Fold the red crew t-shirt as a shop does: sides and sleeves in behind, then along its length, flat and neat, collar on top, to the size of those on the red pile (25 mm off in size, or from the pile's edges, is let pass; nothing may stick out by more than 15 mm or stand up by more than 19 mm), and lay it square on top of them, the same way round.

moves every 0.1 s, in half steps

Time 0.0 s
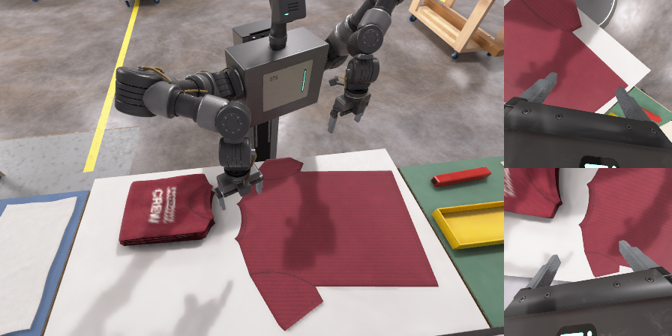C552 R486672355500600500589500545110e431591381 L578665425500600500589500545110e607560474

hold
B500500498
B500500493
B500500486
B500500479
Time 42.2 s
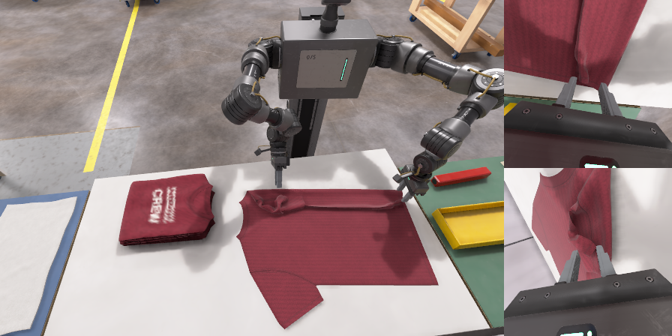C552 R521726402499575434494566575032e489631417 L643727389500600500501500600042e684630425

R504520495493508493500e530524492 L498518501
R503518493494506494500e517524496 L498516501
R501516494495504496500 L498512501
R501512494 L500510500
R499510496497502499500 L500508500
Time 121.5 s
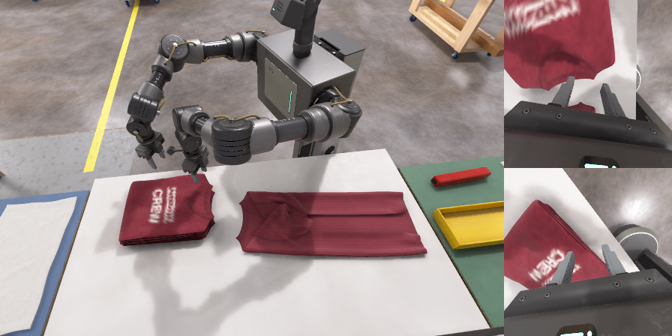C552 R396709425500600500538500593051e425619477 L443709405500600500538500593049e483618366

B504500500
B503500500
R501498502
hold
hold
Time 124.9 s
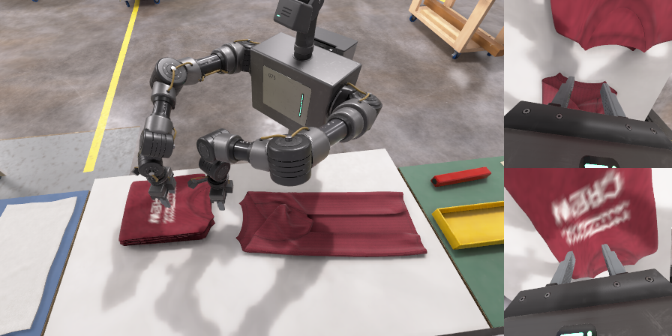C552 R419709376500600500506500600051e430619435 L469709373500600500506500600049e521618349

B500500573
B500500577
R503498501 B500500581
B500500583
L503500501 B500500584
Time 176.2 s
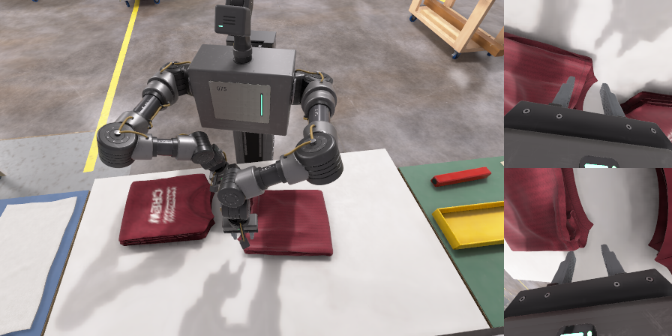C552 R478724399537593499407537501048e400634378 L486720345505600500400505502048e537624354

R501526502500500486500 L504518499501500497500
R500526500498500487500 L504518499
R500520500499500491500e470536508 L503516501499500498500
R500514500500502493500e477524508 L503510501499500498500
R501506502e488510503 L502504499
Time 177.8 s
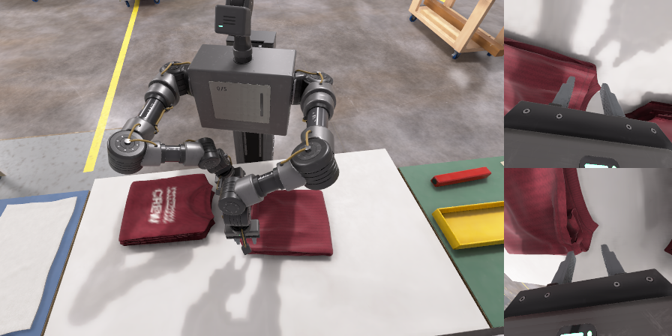C552 R483729400536593500407536501047e407638376 L488727343508600500400508502048e535629353

R518498502500500517500 L504516495
R517498500500500517500 L502516496
R516500502500502517500 L502514496
R514500500500502517500 L503516498
R514504500502500518500 L502516499
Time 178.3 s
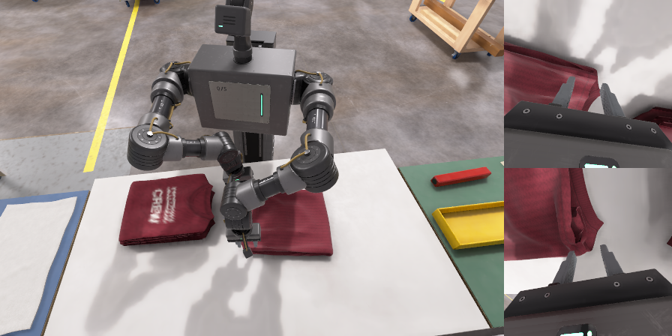C552 R487729400522598499403522502045e424632375 L489731342508600500400508502048e535632353

R516508499502500518500 L500516500
R514516500501500519500 L500516500
R510520500500500514500 L500518500
R506522501500498510500 L500518500
R503526501 L498518501
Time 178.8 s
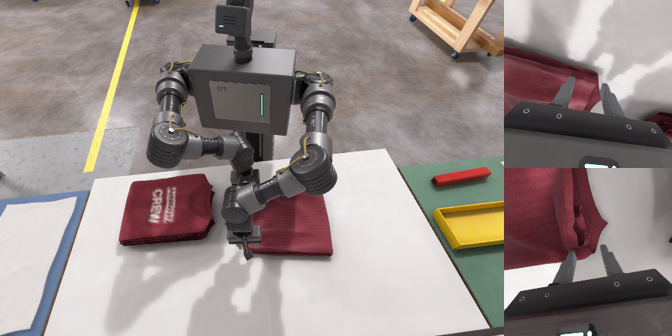C552 R490733400509600500400509502045e437632376 L489735342508600500400508502048e535635353

R500528500 L498516501
R500526500 L498514501
R500518500 L500510500
R501510502
hold
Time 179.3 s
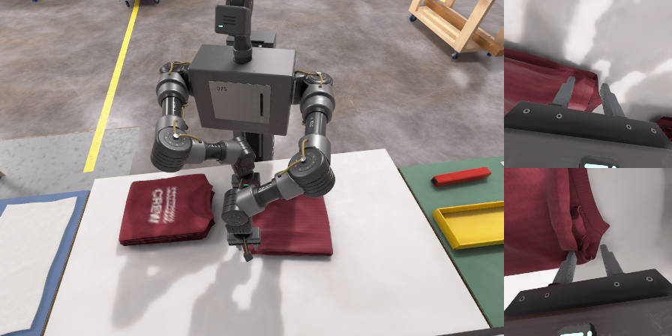C552 R490738400509600500400509501046e438637376 L489738342508600500400508502048e534637353

hold
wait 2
R500502500 L500502500
L500504500
R500504500 L500506500
R500504500 L500506500
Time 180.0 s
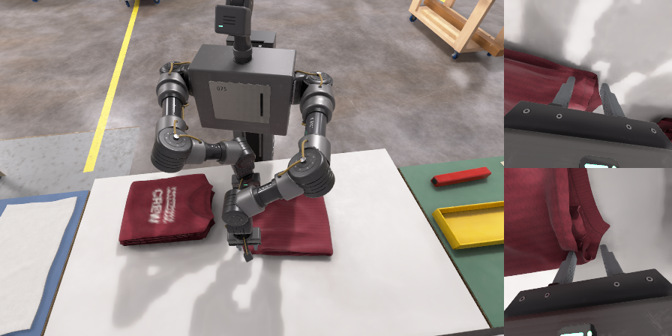C552 R490739400509600500400509501046e438637376 L489739342508600500400508502048e534637353

R500506500 L500506500
L500506500
R500504500
L500504500500500500497
R500504500 L502504499
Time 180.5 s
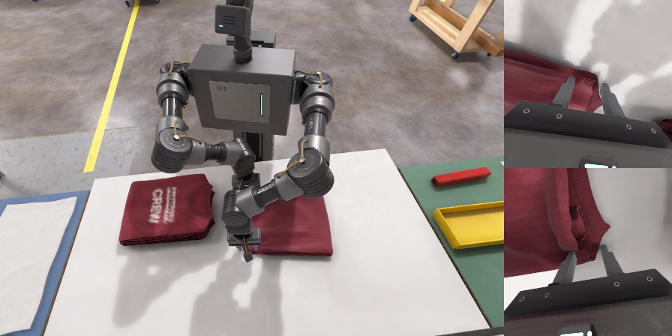C552 R490739400509600500400509501046e438638376 L489740342509600500400509502048e534638353

R500504500
L500506500500500500500
R500504500
hold
hold
R500504500
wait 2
R500504500 L500506500500500500500
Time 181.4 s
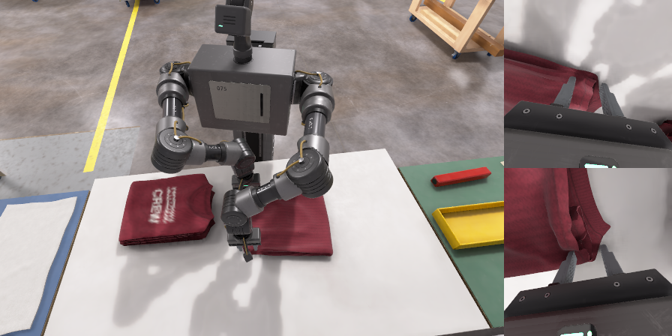C552 R490740400509600499400509501046e438638376 L489740342509600500400509502045e533638353

R500506500501502497500 L500506500501500497500
R500506500501502494500 L500506500501500494500
R500506500500500490500 L500506500500500493500
R500504500502500492500 L500506500501500494500
L500506500
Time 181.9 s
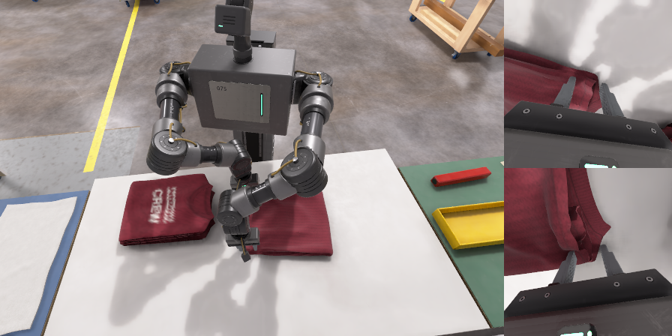C552 R490740400515599500401515502046e434640375 L489740342514599499401514502045e529638354

R500504500500500500494 L502506499500500500495
R503504501 L503506501
R504504499501500502490 L504506499500500500491
R504504499 L504504499
R504504499501500502495 L504504499501500502496
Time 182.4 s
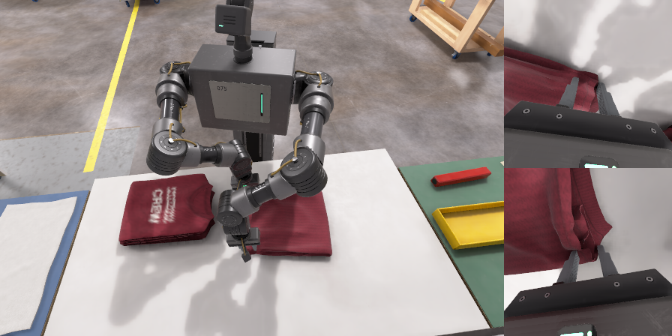C552 R491740400515599500401515502036e434640375 L490740342515599500401515502035e529638354

R504504499 L507506500
R504506499501500502495 L507506500501500502495
R506504498 L507504500
R504504499501500502494 L504504499500500500494
R506504498 L506506498
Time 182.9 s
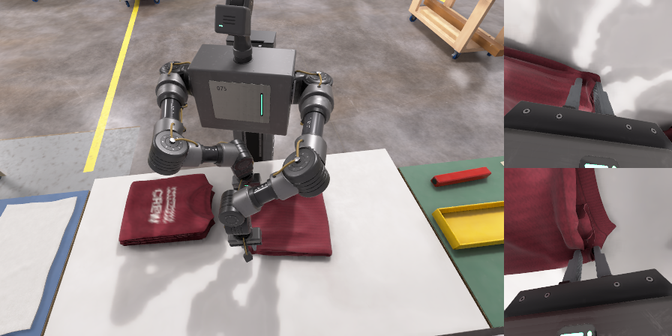C552 R493740400515599500401515502022e435640376 L491740342515599500401515502022e531638354

R504506499500500500495 L507506500501500502495
R504504499 L507506500
R504504499500500500495 L506506498501500502494
R506504498 L507506500
R504506499501500502495 L506506498500500500494
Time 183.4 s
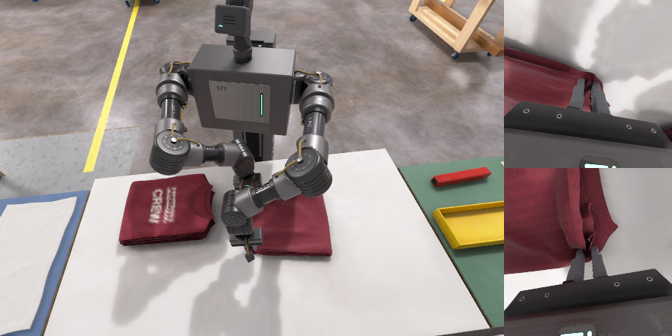C552 R494739400516599500401516502014e436640376 L492740342514599500401514502014e533638353

R503504498 L504506499
hold
L502506499
R500506500500500500496 L502506499500500500496
hold
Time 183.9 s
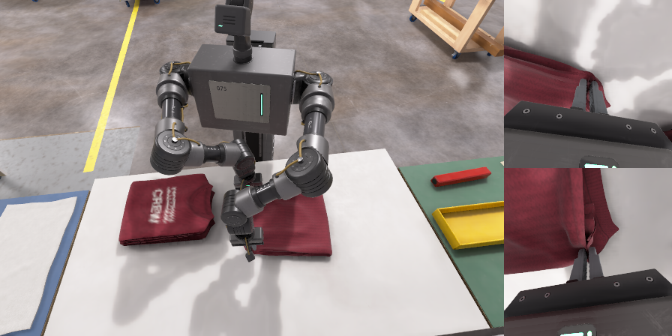C552 R494739400515599500401515502006e437640376 L493739343514599500401514502008e533638353

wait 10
R502504499
L503508498
hold
R499506498501500502490
L502506499
hold
hold
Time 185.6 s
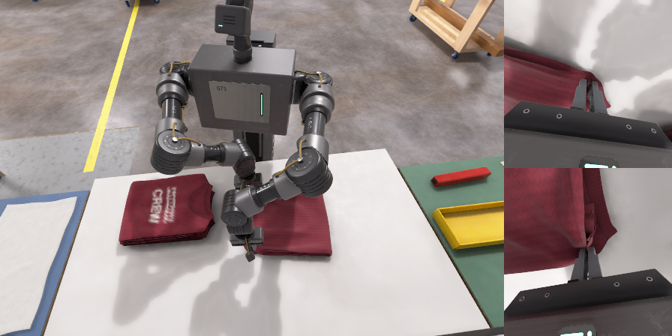C552 R494739400515599500401515502004e437640376 L493739343514599500401514502008e533638353

hold
hold
L502508499
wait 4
R500504500 L502506499
hold
R502506499
hold
hold
R499504498
L503508498
hold
hold
L502506499
R502506499
hold
L502508499
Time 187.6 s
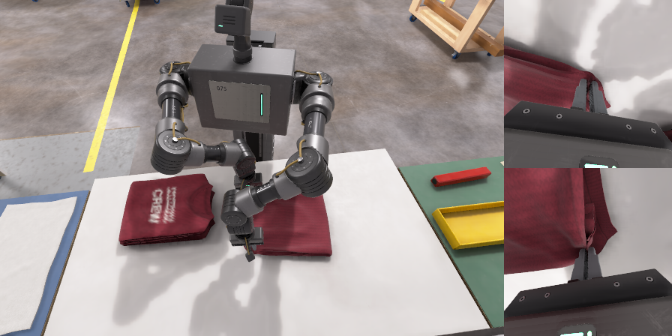C552 R494739400515599500401515502004e437640376 L493739343514599500401514502008e533638353

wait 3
R499504498
hold
R499506498
hold
L502506499
hold
hold
L503508498
R500504500
hold
L502506499
R501506497
hold
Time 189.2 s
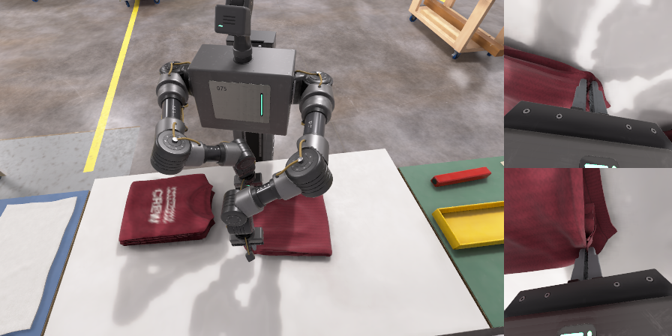C552 R494739400515599500401515502004e437640376 L493739343514599500401514502008e533638353

L502508499
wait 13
R499502498499500498510 L502504499500500500504
R499500498501500497505 L502502499501500497503
R499498498501500494500 L501500497501500494500
R502496499500502493504 L501498497500498493500
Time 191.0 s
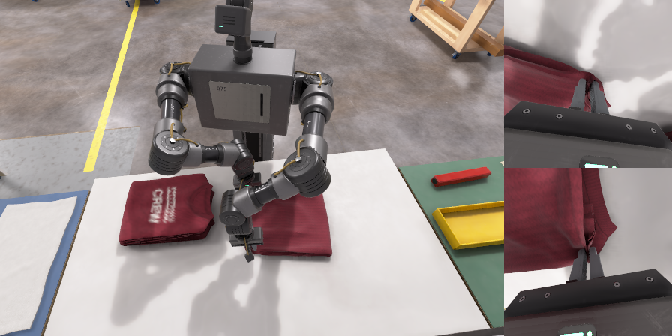C552 R494739400517599500401517502008e435640376 L493739342517599500401517502011e531638354

R500496500499502491500 L502496499499500491500
R501496502500500490507 L502496499498500489506
R500496500500500490500 L500496500499500488500
R500496500499500488508 L498496501500500490513
R499496498499500488500 L500496500499500488500
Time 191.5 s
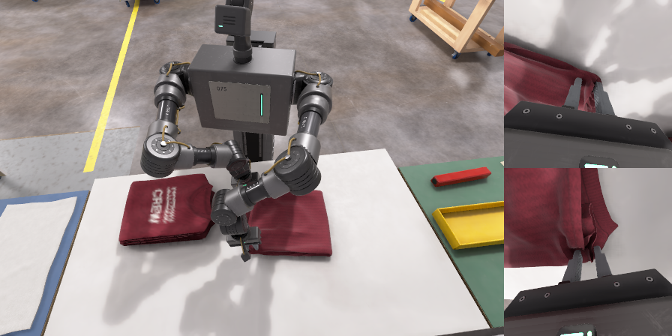C552 R494738400525597500403525502023e429641375 L493738342525597500403525502024e525637355

R497496499499500488508 L501496502499500488507
R499496498499500488500 L501496502501500487500
R497498499499500488508 L499498503501500487507e462496511
R496500498500500490500 L501498502499500488500
R496500498499500491503 L498498501499500491503
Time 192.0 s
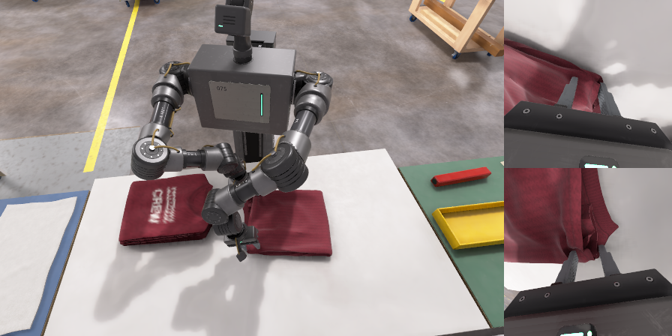C552 R494737399533594500406533502039e420644375 L493738343533594500406533502038e517637358

L501498502
R500500500499500498503 L501502502499500498503
R500502500502500506500 L503504501500500507500
R502504499502500513500 L501504502500500514500
R503506498500500517500 L503504501501500519500
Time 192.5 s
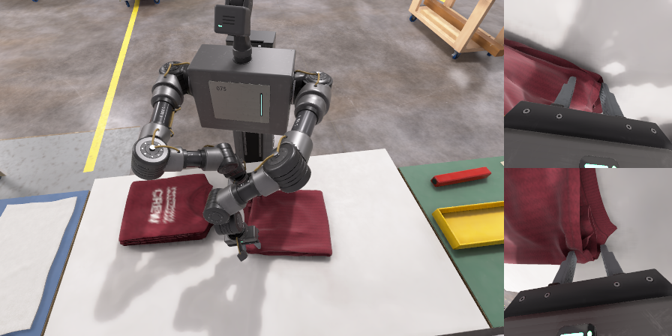C552 R493737399531595500405531502046e421644375 L493738343530595500405530502044e519637357

R504506499500498517500 L503504501500500522500
R500506500500500514500 L501504502501500519500
R498504501501500512500 L500504500502500513500
R497504499500500507500 L498504501500500507500
R500504500501500504500 L500504500501500504500
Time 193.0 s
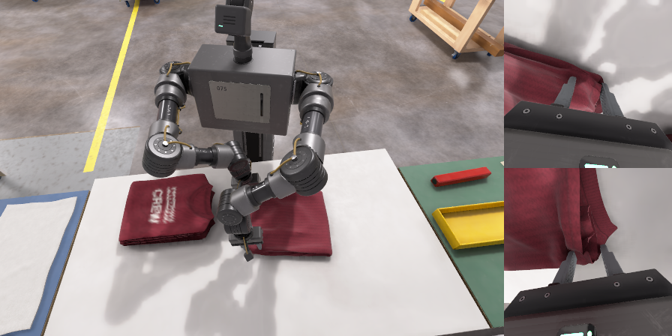C552 R493739399521598500402521502046e430641375 L493739343519598500402519501044e529637354

R500504500501500504500 L498504501499500503500
L500502500
hold
hold
hold
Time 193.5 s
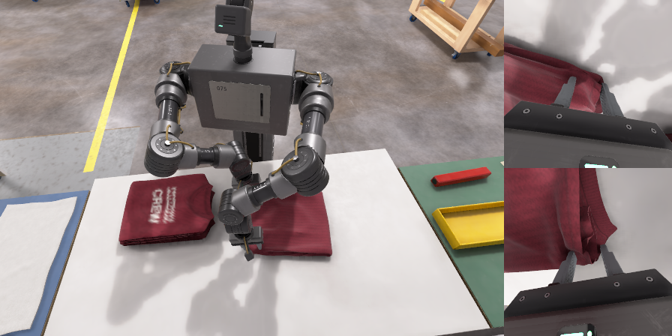C552 R493739399520598500402520502046e432641375 L493739343518598500402518501044e530637354

R500502500 L500502500
L502504499
R502504499 L503506501
R502506499 L503508501
hold
hold
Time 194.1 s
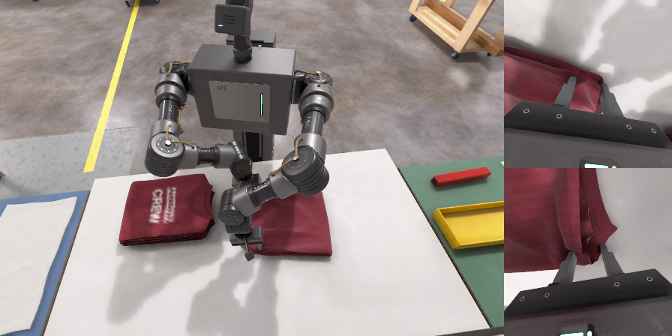C552 R494739399519598500402519502045e432641375 L493739343518598499402518501044e530637354

hold
hold
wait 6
R503506501501500497495 L503508501501500497495
R504506499 L504508499
R506506501501500494490 L507508500501500494490
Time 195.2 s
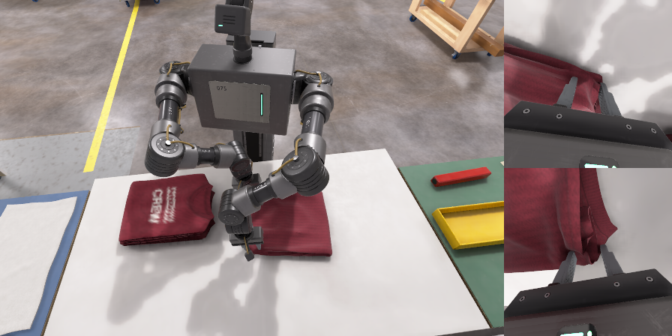C552 R494739399520598499402520502039e432641375 L493740343518598500402518501035e530637354

R507506500501500494490 L509506499500500493500
R506504498501500494497 L509506499502500492497
R507504500 L507506500500500493500
R507504500501500494495 L508506502500500493495
R509504499501500494500 L510508500499500491500
